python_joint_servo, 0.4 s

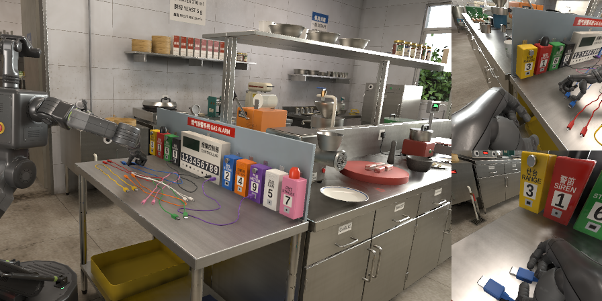R joints 51 71 -68 106 49 -31 74, 505 -297 -2, 12 48 -87, 97 -25 0, 13, tips 18 28 106, 17 67 108, 7 44 74, -10 40 66, -21 39 59. L joints 65 8 -31 57 79 -83 -3, 574 -17 134, -47 -47 -74, -71 70 0, 13, tips 15 -27 124, 15 -66 125, 6 -44 74, -10 -41 66, -21 -39 59. Torso joints 250. Base. Camera -1091 -1431 526, 92 34 -21, 36 -93 6
right.servo_j([0.888, 1.241, -1.194, 1.853, 0.859, -0.549, 1.288])
right.gripper.move(0.013)
right.move_thumb(0.018, 0.028, 0.106)
right.move_index(0.017, 0.067, 0.108)
right.move_middle(0.007, 0.044, 0.074)
right.move_ring(-0.010, 0.040, 0.066)
right.move_little(-0.021, 0.039, 0.059)
left.servo_j([1.139, 0.134, -0.534, 0.997, 1.382, -1.447, -0.044])
left.gripper.move(0.013)
left.move_thumb(0.015, -0.027, 0.124)
left.move_index(0.015, -0.066, 0.125)
left.move_middle(0.006, -0.044, 0.074)
left.move_ring(-0.010, -0.041, 0.066)
left.move_little(-0.021, -0.039, 0.059)
torso.move(0.250)
base.move(0.000, 0.000, 0.000)

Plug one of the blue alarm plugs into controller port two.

right.servo_j([0.883, 1.232, -1.200, 1.840, 0.846, -0.541, 1.294])
right.move_thumb(0.018, 0.027, 0.106)
right.move_index(0.018, 0.067, 0.108)
right.move_middle(0.007, 0.044, 0.073)
right.move_little(-0.021, 0.040, 0.059)
left.servo_j([1.140, 0.132, -0.534, 0.990, 1.382, -1.446, -0.048])
left.move_index(0.015, -0.067, 0.125)
left.move_middle(0.006, -0.043, 0.074)
left.move_little(-0.021, -0.039, 0.060)
